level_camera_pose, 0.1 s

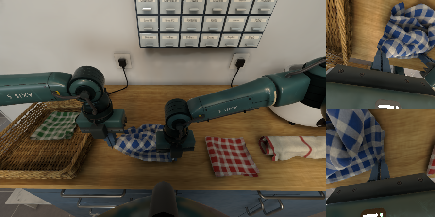R 34 444 241, 0 100 0, 100 0 6, 5. L -159 366 251, 0 100 0, 100 0 0, 2. Base. Head 0 42. Camera 1357, 0 67 74, 100 0 0
R509611310500600500600500506005 L460591313500600500600500500002 B500500500 E500500

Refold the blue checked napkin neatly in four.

R509612310500600501600500506000 L460591313500600500600500500000
